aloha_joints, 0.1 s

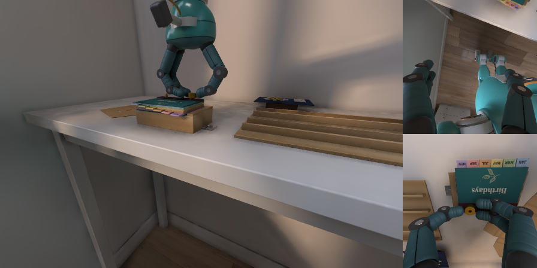R joints 135 24 -93 77 112 -79 0, 479 104 51, -1 -1 -100, 22 98 -1, 19, tips 0 -19 129, 12 18 131, -12 17 131. L joints 145 103 -70 141 -43 102 -15, 261 252 204, 0 0 -100, 0 -100 0, 126, tips 0 75 145, 12 -74 147, -12 -74 147. Torso joints 378. Base. Camera 185 20 90, 91 20 -35, 22 -98 0
[2.533, 1.802, -1.221, 2.453, -0.746, 1.782, -0.264, 1.00, 0.000, 0.075, 0.145, 0.012, -0.074, 0.147, -0.012, -0.074, 0.147, 2.364, 0.426, -1.618, 1.350, 1.961, -1.387, 0.006, 0.15, 0.000, -0.019, 0.129, 0.012, 0.018, 0.131, -0.012, 0.017, 0.131, 0.378, 0.000, 0.000, 0.000]

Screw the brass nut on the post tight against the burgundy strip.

[2.532, 1.802, -1.222, 2.453, -0.747, 1.781, -0.264, 1.00, 0.000, 0.075, 0.145, 0.012, -0.074, 0.147, -0.012, -0.074, 0.147, 2.329, 0.429, -1.567, 1.354, 1.911, -1.417, -0.484, 0.15, 0.000, -0.019, 0.129, 0.012, 0.018, 0.131, -0.012, 0.017, 0.131, 0.378, 0.000, 0.000, 0.000]
